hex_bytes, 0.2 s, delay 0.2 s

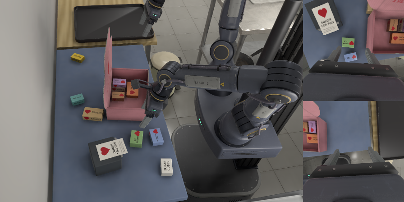R 17 752 1141, -34 94 -6, -16 0 99, 91. L 30 796 648, -32 95 2, 6 -1 100, 76. Base. Camera 926, 5 74 67, 100 -7 0

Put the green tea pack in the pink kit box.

8037FC8018008008002C07F77E58C48008008004F3800800800
